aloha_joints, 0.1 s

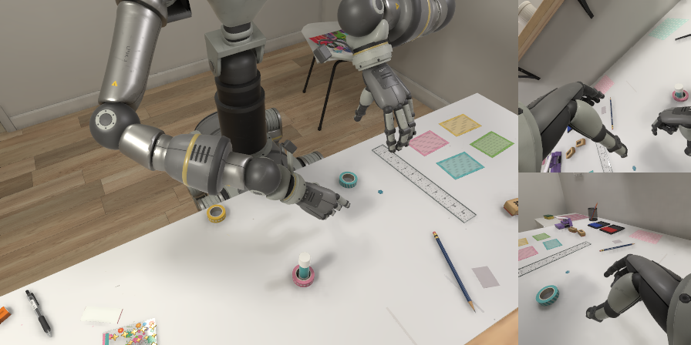R joints 56 40 -70 93 82 -32 20, 553 -19 77, -30 57 -77, 89 46 0, 42, tips 13 2 104, 13 76 106, 5 37 62, -8 34 55, -18 33 50. L joints 82 27 -67 111 40 -98 69, 597 25 283, 0 0 -100, -100 0 0, 81, tips 13 10 103, 18 -89 104, 3 -90 105, -11 -90 102, -24 -88 86. Torso joints 232. Camera 968 -379 711, -64 29 -71, 46 88 -6
[1.433, 0.464, -1.171, 1.929, 0.699, -1.704, 1.213, 1.00, 0.013, 0.010, 0.103, 0.018, -0.089, 0.104, 0.003, -0.090, 0.105, -0.011, -0.090, 0.102, -0.024, -0.088, 0.086, 0.982, 0.693, -1.224, 1.620, 1.423, -0.558, 0.353, 0.52, 0.013, 0.002, 0.104, 0.013, 0.076, 0.106, 0.005, 0.037, 0.062, -0.008, 0.034, 0.055, -0.018, 0.033, 0.050, 0.232]

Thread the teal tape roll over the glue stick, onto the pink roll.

[1.433, 0.465, -1.171, 1.930, 0.700, -1.704, 1.213, 1.00, 0.013, 0.010, 0.103, 0.018, -0.089, 0.104, 0.003, -0.090, 0.105, -0.011, -0.090, 0.102, -0.024, -0.088, 0.086, 0.980, 0.627, -1.287, 1.642, 1.331, -0.543, 0.415, 0.51, 0.013, 0.002, 0.104, 0.013, 0.076, 0.105, 0.005, 0.037, 0.062, -0.008, 0.034, 0.055, -0.018, 0.033, 0.049, 0.232]
